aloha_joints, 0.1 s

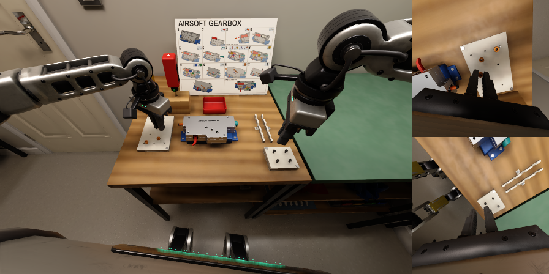R joints 98 48 -91 122 -83 91 -1, 360 -160 152, 0 0 -100, 96 -27 0, 18. L joints 77 48 -84 104 -99 89 33, 439 204 62, 0 0 -100, 39 92 0, 11. Torso joints 371. Base. Head 6 52. Camera 115 8 437, 61 6 -79, 11 -99 0
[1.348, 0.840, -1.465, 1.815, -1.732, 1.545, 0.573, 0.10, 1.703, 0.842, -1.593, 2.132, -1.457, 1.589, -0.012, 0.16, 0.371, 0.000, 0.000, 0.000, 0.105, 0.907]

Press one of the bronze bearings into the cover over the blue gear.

[1.426, 0.746, -1.446, 1.807, -1.670, 1.622, 0.654, 0.00, 1.702, 0.843, -1.594, 2.131, -1.459, 1.588, -0.013, 0.16, 0.372, 0.000, 0.000, 0.000, 0.104, 0.907]
